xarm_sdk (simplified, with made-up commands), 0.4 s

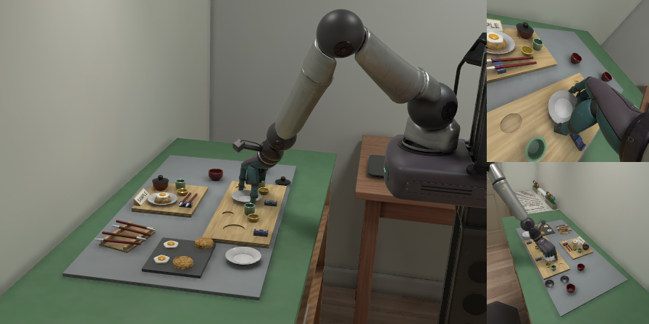R 516 -30 39, 11 7 -99, 56 -83 1, 53, tips 16 3 125, 14 96 126, 6 45 64, -10 42 57, -21 41 52. Base. Camera 211 1467 689, 20 -92 -34, -98 -22 3
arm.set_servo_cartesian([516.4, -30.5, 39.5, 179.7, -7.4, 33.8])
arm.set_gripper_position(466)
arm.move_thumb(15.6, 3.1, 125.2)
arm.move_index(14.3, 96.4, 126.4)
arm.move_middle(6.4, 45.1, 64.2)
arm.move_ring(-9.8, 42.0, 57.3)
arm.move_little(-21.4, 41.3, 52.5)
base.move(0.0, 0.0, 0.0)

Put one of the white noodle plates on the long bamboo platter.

arm.set_servo_cartesian([515.4, -31.1, 36.2, 179.5, -7.3, 33.8])
arm.set_gripper_position(330)
arm.move_thumb(15.2, 7.6, 125.8)
arm.move_index(15.3, 92.4, 127.4)
arm.move_middle(6.5, 45.1, 64.1)
arm.move_ring(-9.9, 42.2, 56.9)
arm.move_little(-21.0, 41.3, 52.6)
